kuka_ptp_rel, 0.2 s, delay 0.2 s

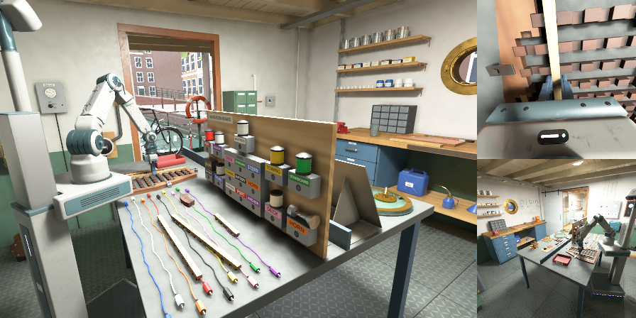R joints -35 44 -24 117 37 27 10, 484 120 891, -1 0 -100, -45 -89 1, 15. Torso joints 612. Base. Camera -473 -1106 1348, 82 51 -25, 53 -85 -2

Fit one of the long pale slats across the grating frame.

PTP_REL {A1 -0.20, A2 -0.21, A3 -0.11, A4 0.14, A5 -0.07, A6 0.06, A7 0.15}
GRIP(30.5)
